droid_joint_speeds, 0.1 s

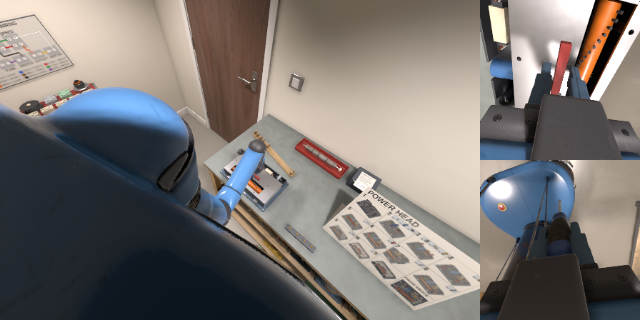R joints 4 -42 108 0 -66 1, 140 -219 797, 0 0 -100, -9 -100 0, 30. L joints 15 7 92 0 -99 -105, 467 319 913, 0 0 -100, -100 0 0, 26. Torso joints 814. Base. Head 44 56. Camera 81 50 1728, 40 39 -83, 70 -72 0

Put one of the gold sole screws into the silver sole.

[0.04, 0.00, 0.00, 0.00, 0.00, -0.04, 1.00, -0.46, -0.05, 0.13, 0.00, -0.09, 1.28, 0.77, 0.000, 0.000, 0.000, 0.00, 0.00, 0.00]
